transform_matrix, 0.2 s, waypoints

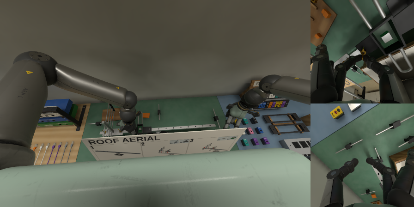R 389 -475 184, 0 0 -100, -92 39 0, 18, tips 0 -19 145, 23 102 129, 0 17 147, -23 101 131. L 364 143 142, -2 18 -98, -71 -69 -11, 0, tips 0 10 144, 23 -89 140, 0 -6 146, -23 -82 144. Base. Camera 123 -7 846, 52 -3 -85, -7 -100 0
right matrix: -0.386 -0.922 -0.002 0.389 -0.922 0.386 -0.001 -0.475 0.001 0.001 -1.000 0.184; gripper: 0.018; thumb: 0.000 -0.019 0.145; index: 0.023 0.102 0.129; middle: 0.000 0.017 0.147; ring: -0.023 0.101 0.131
left matrix: 0.703 -0.711 -0.019 0.364 -0.697 -0.694 0.177 0.143 -0.139 -0.111 -0.984 0.142; gripper: 0.000; thumb: 0.000 0.010 0.144; index: 0.023 -0.089 0.140; middle: 0.000 -0.006 0.146; ring: -0.023 -0.082 0.144
base: 0.000 0.000 0.000

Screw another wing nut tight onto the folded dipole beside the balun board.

right matrix: -0.386 -0.922 -0.002 0.389 -0.922 0.386 -0.001 -0.475 0.002 0.001 -1.000 0.184; gripper: 0.019; thumb: 0.000 -0.018 0.145; index: 0.023 0.102 0.130; ring: -0.023 0.103 0.128
left matrix: 0.703 -0.711 -0.018 0.364 -0.698 -0.694 0.176 0.142 -0.138 -0.111 -0.984 0.139; thumb: 0.000 0.000 0.140; middle: 0.000 0.010 0.139
